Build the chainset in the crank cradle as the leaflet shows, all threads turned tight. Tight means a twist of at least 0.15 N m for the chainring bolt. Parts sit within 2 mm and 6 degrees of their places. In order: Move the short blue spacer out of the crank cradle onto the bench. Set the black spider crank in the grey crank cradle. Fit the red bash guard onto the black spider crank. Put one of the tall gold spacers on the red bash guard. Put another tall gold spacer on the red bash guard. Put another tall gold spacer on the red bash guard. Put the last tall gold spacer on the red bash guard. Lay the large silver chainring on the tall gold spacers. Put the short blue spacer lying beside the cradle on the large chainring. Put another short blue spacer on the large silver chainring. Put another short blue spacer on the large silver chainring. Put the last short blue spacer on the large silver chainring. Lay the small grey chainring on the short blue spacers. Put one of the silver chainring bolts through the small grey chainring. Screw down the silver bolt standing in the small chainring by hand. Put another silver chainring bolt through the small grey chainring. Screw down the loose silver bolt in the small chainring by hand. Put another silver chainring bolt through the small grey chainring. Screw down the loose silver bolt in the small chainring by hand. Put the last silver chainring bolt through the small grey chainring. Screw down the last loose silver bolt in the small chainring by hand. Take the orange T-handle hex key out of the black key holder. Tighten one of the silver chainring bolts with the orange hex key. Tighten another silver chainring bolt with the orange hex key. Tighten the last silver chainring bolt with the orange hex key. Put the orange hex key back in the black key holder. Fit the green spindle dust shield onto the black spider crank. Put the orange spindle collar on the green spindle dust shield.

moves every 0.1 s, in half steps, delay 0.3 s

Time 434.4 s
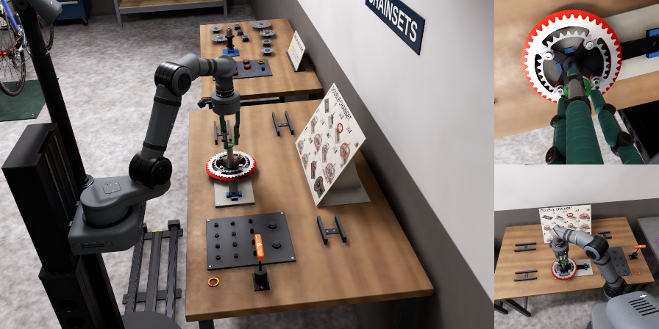C535 R471732625500600500556500417037e435645580

R500504500
R500504500
R502504499
R502504499
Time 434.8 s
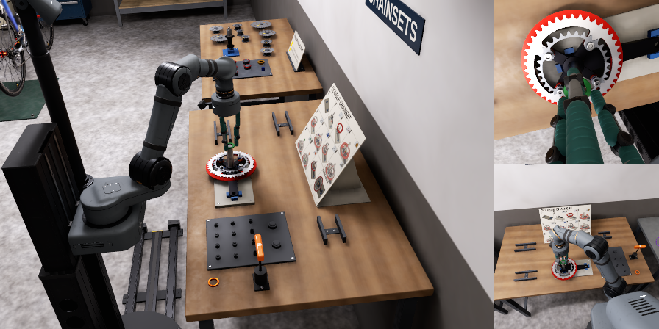C535 R471733625500600500556500417037e435645580

R502506499
R502506499
R502504499
hold
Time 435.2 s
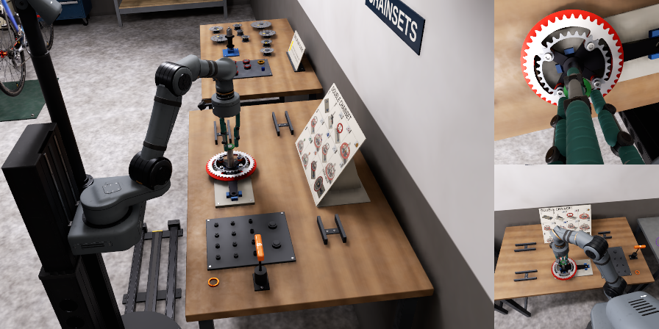C535 R471734625500600500556500417037e436645580

hold
R500518500
R500534500
R501544502
R503548500
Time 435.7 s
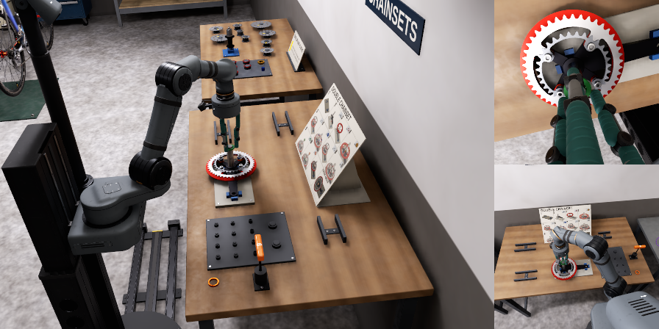C535 R471735625500600500556500417037e436645580

R500550500
R500548500
R501542502
R501532502
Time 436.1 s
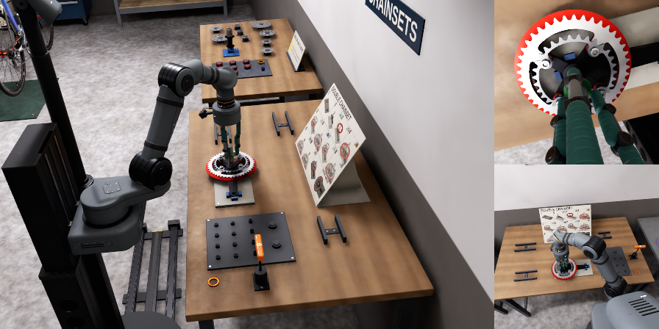C535 R471746625500600499556500417037e438648583

R501518502
hold
hold
hold
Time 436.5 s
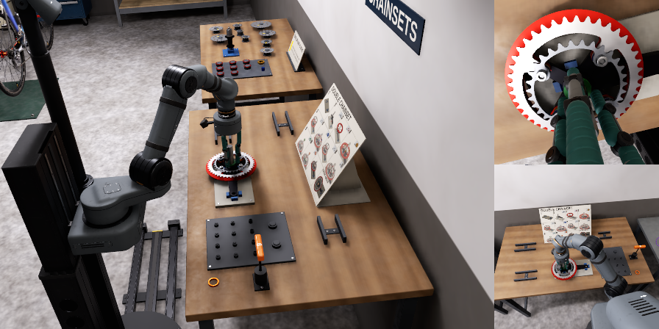C535 R471754625500600500556500417037e440650585

hold
R502502499
R503504500
R501506502
R501506502
R501506502
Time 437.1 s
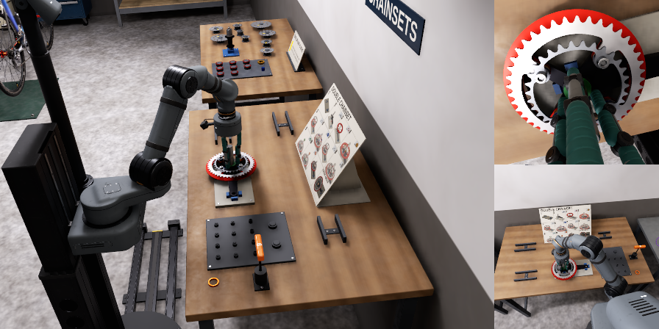C535 R471754625500600500556500417037e440650585

R500500500
hold
hold
hold
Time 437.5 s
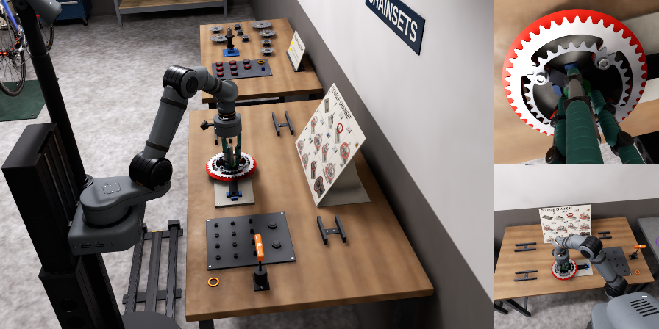C535 R471754625500600500556500417037e440650585

hold
hold
R501500502500500500510
R503500500500500500505
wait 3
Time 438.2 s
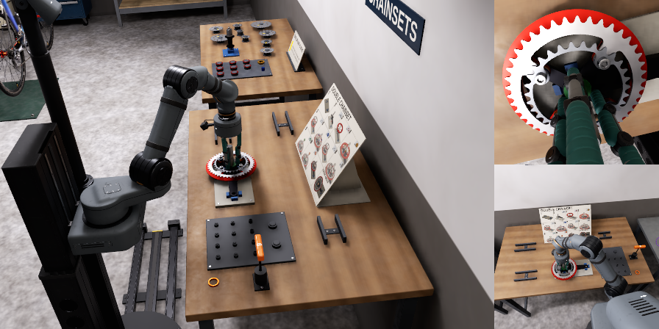C535 R471754625500600500556500417042e440650585

R497500500
hold
hold
hold
R500484500
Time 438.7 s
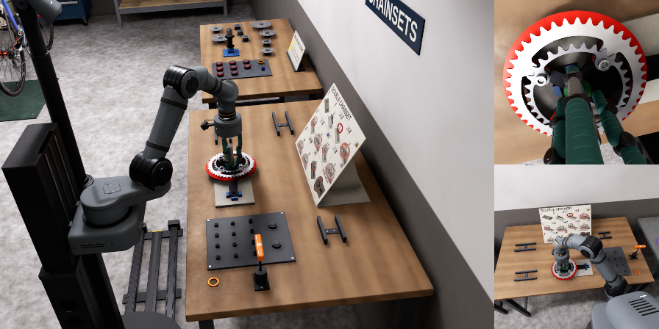C535 R471754625500600500556500417042e440650585

R500464500
R500440500
R500424500
R499418496
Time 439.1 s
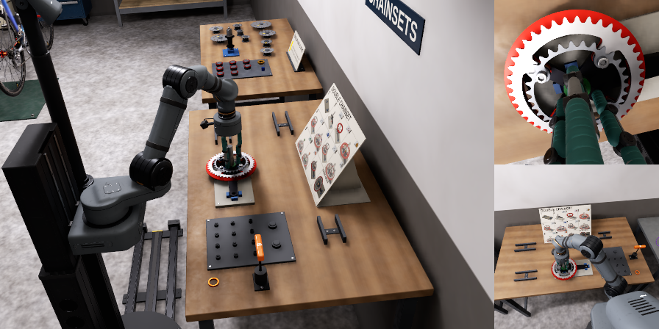C535 R471751625500600500556500417042e439649584

R500422487500498500496
R498444454
R495470417
R493496393
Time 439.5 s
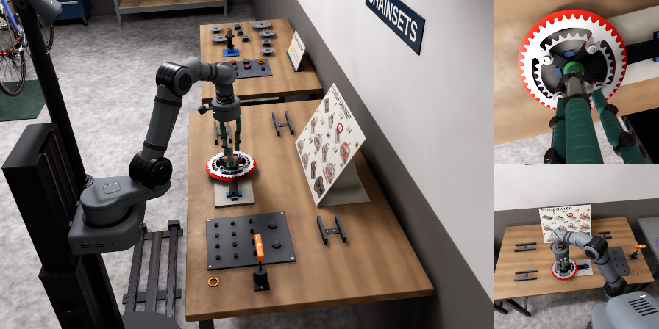C535 R471733624500600500556500417041e435644578

R490514384
R490522384
R490522384
R490522384
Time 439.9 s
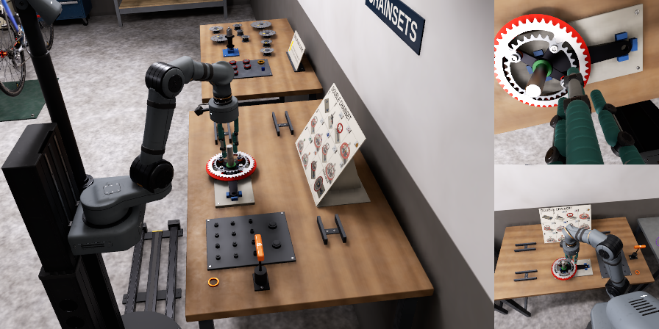C535 R469732600501600501557500418038e430638561

R490524384
R492524383
R492522386
R492522386
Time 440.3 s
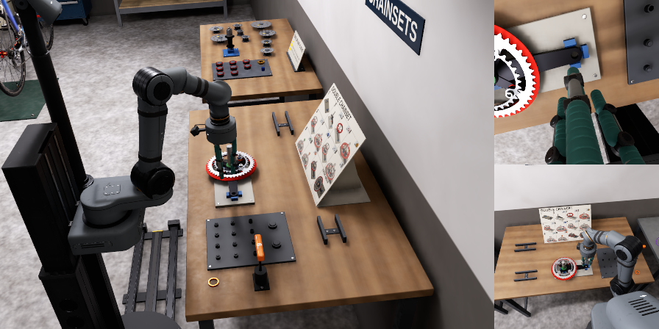C535 R467737574500600501557500418038e425635545

R490522384
R490522384
R492520383
R493520385
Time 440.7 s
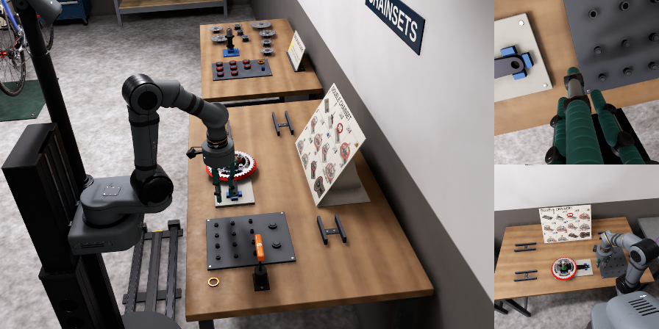C535 R465742548500600501557501418038e420634531

R492520386497502500500
R490520384
R490522384
R493520385
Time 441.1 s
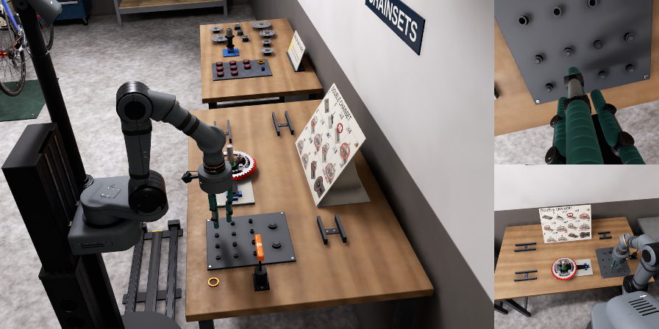C535 R464746526500600501556501417038e418634520

R494520386
R492518396
R493516411
R498514439
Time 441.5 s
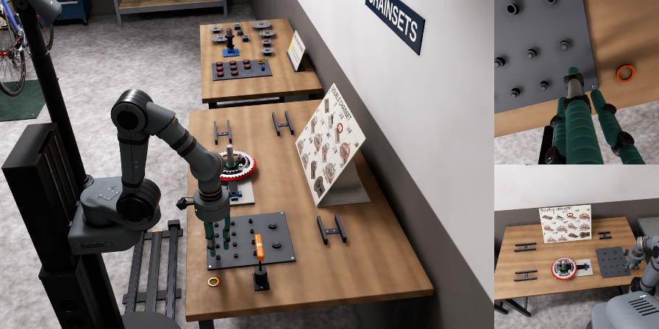C535 R462751500500600501556501417038e420635508

R500512463
R501506486
R500502497
hold
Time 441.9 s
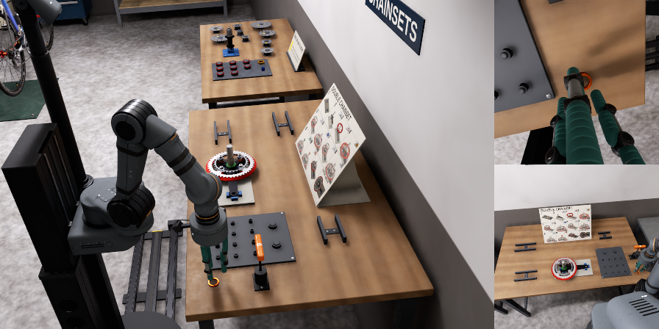C535 R461754486500600501556501417038e423637500

hold
R497512500
R492524499
R492528499
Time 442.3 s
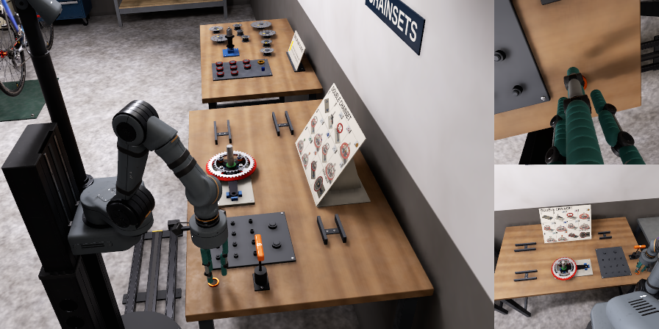C535 R461754485500600500556500417038e423637500

R493526498
R496522498
R497518500
hold
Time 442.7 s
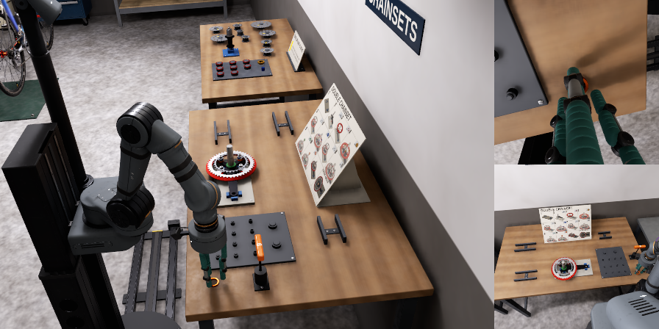C535 R459760485500600500556500417038e427638498

R501502502
hold
R500500500500500500490
hold
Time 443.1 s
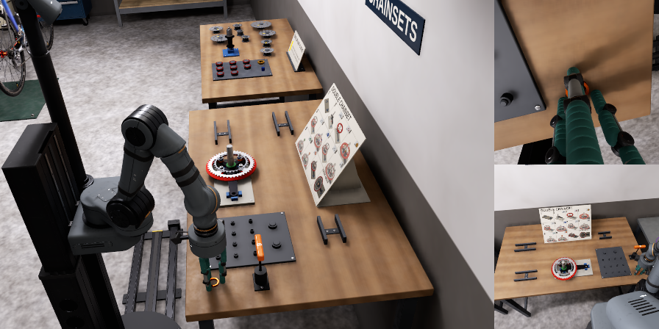C535 R459762485500600500556500417038e428639497

hold
hold
hold
hold
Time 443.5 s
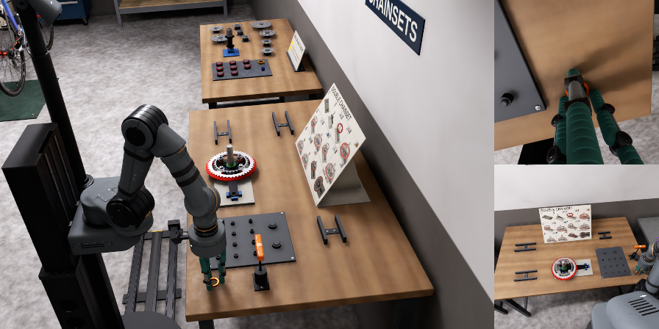C535 R459762485500600500556500417031e428639497

R500500500500500500496
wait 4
R500482500
R501466507
R503464534
R506470566
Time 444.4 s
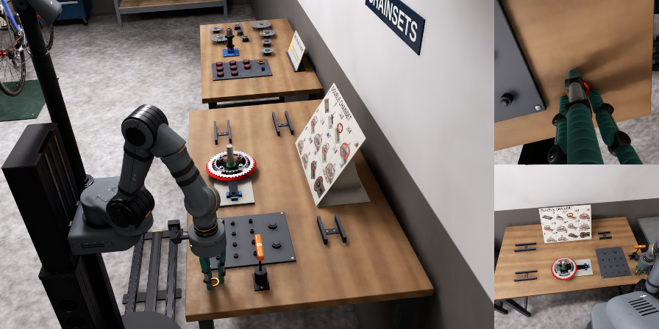C535 R459761485500600500556500417031e427638498

R510474594
R510478613
R509478618
R509478618
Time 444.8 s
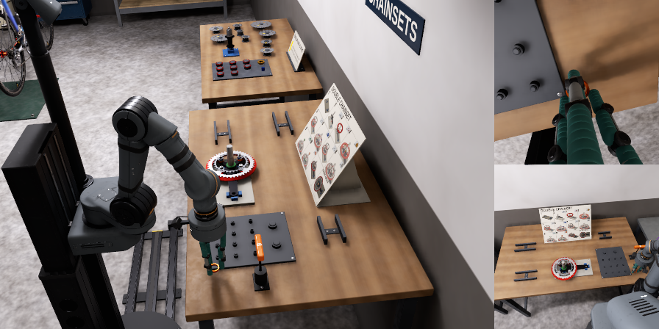C535 R460753501500600499556499417031e421635507

R511478617e496498538
R511476617e504500526
R509476618e510500531
R509478618
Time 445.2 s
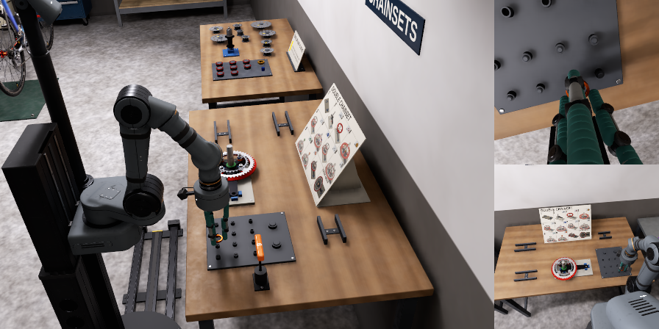C535 R462748524500600498556499417031e419634519

R511478620
R512476619
R512476619
R511476617
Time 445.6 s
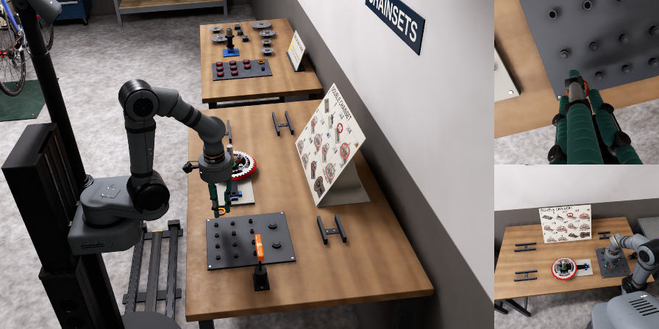C535 R464743550500600499556499417031e422634529

R511474617
R511474617
R511476617
R511476617
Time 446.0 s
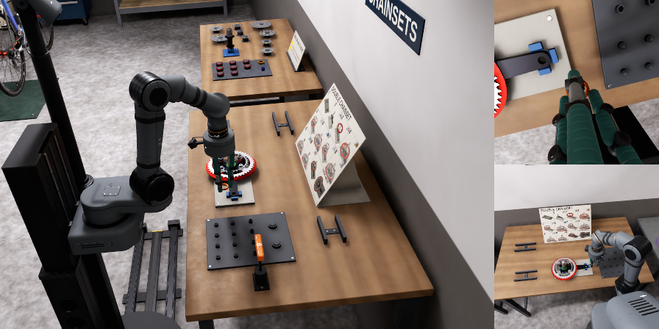C535 R467737576500600499556499417031e427636543

R511474617
R511476614
R510482607
R509488593503498500500
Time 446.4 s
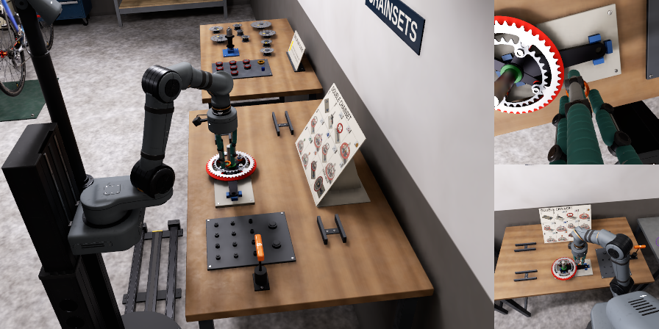C535 R469732602500600499556499417031e432639561

R508496567
R505502540
R503502516
hold
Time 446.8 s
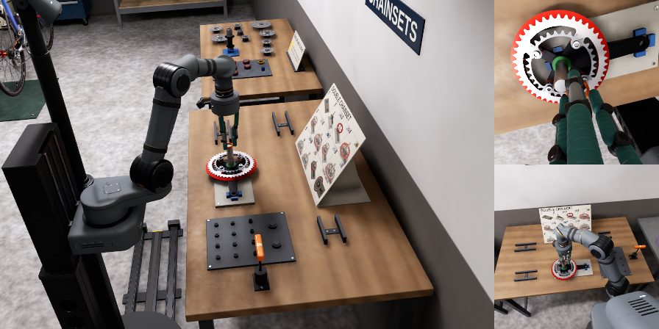C535 R471729624499600499556500417031e436644577

R500498500502500499500
hold
R500500500
hold
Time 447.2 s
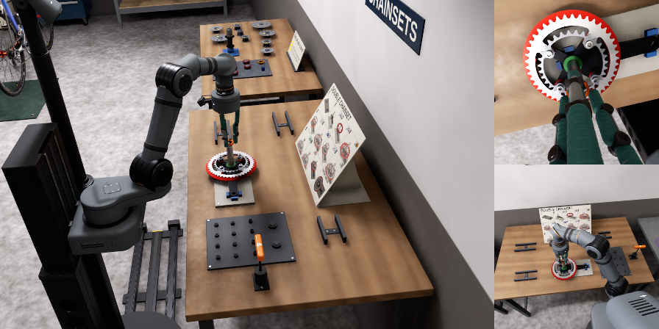C535 R471729625500600500556500417031e436645578

R500504500
R500508500
R500508500
R500508500
R500508500
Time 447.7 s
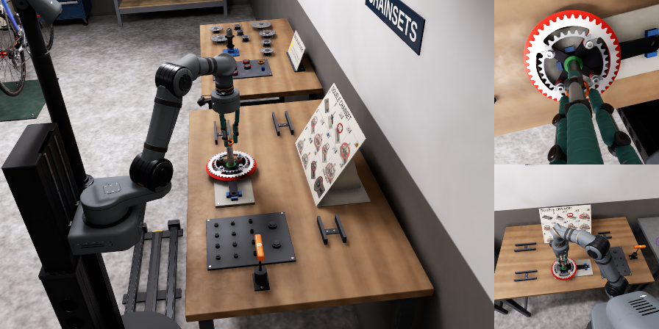C535 R471730625500600500556500417031e436645578

R500508500
R500506500
R500504500
R500504500
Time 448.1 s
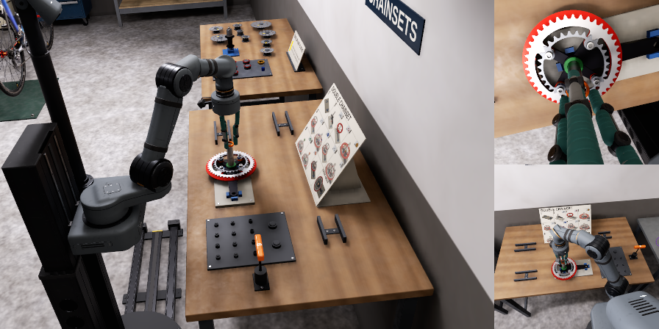C535 R471732625500600500556500417031e436645578

R502504499
R502504499
R502506499
R500506500
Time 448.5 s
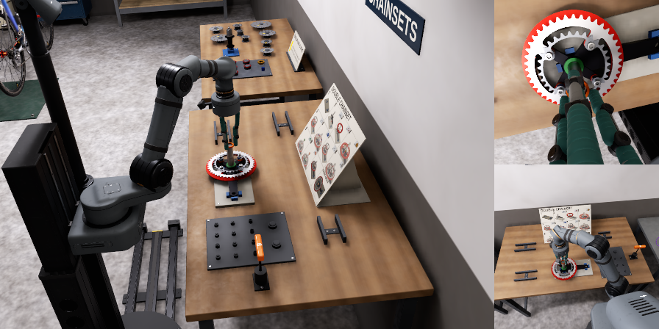C535 R471733625500600500556500417031e436645578

R500506500
hold
R502504499
hold
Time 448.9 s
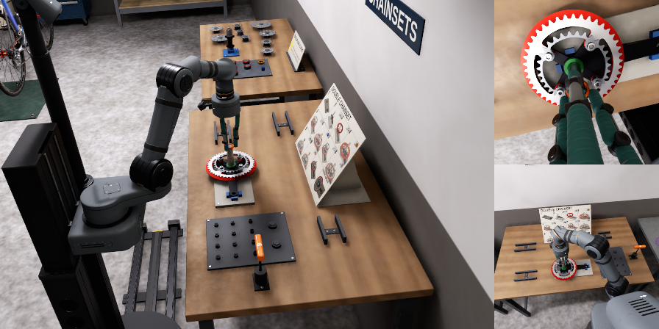C535 R471734625500600500556500417031e437645578

hold
hold
R501514502
R501530502
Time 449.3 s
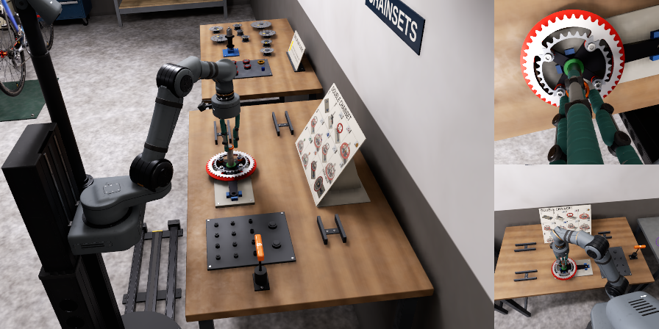C535 R471735625500600500556500417031e437645578

R500542500
R500546500
R500548500
R501546502
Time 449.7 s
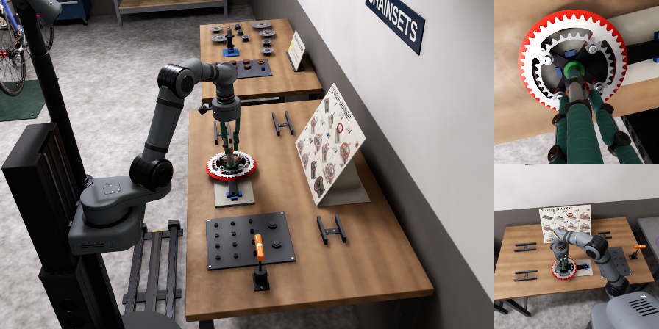C535 R471742625500600500556500417031e438647580

R500540500
R500530500500500500500
R500516500
hold
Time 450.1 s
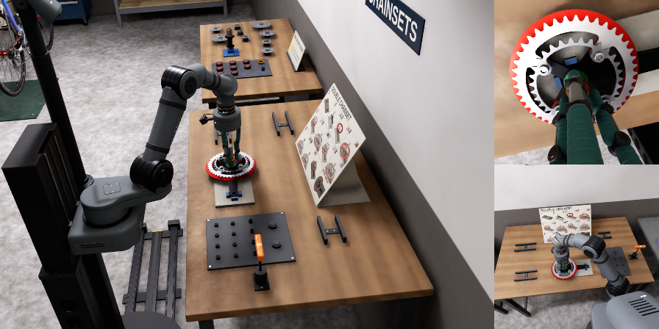C535 R471751625500600500556500417031e440649582

hold
hold
R500502500
R500504500
R500506500
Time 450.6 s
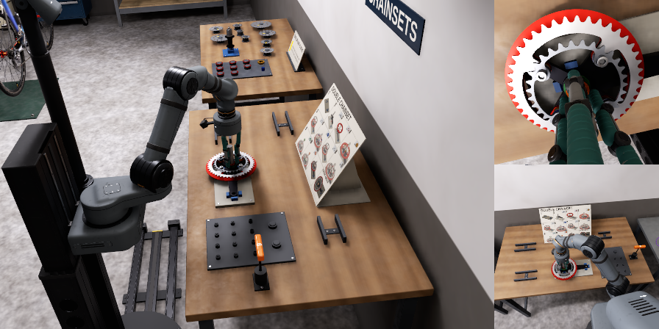C535 R471752625500600500556500417031e440650583

hold
R500504500
R500506500
R500506500
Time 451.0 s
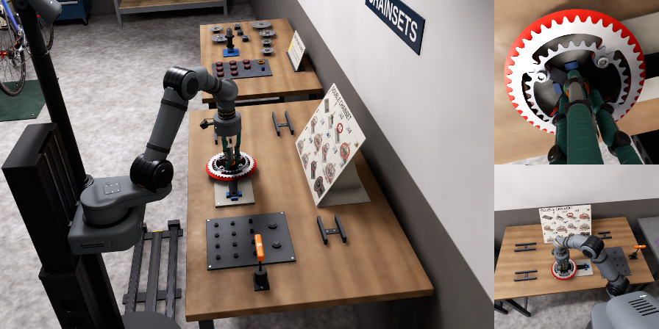C535 R471753625500600500556500417031e440650583

R500500500
hold
hold
hold
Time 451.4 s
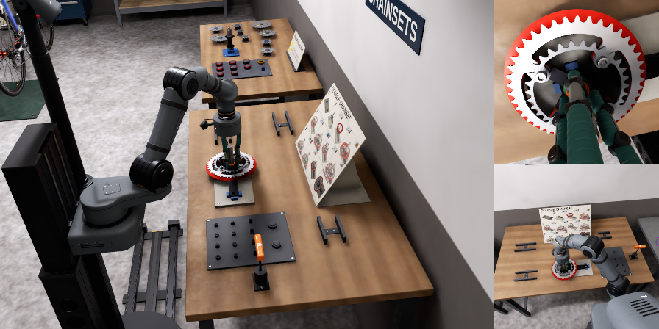C535 R471753625500600500556500417031e440650583

hold
hold
R500500500500500500510
R500500500500500500505
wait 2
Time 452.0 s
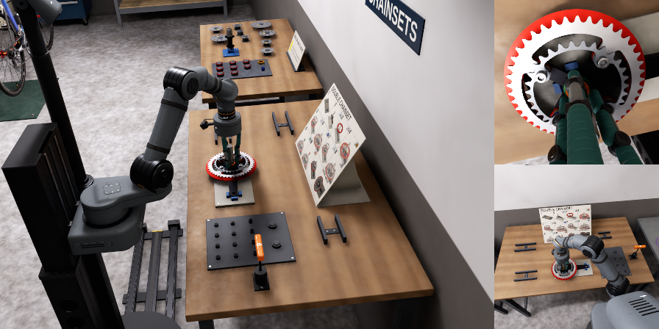C535 R471753625500600500556500417031e440650583

hold
hold
R500484500
R500466500
R500446500
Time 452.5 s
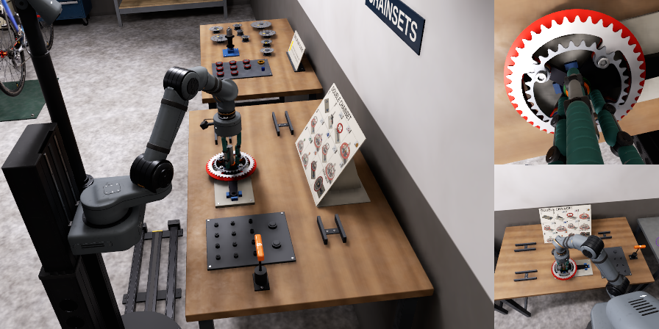C535 R471753625500600500556500417036e440650583

R500430500
R500422500
R499422498498500501524
R491422492
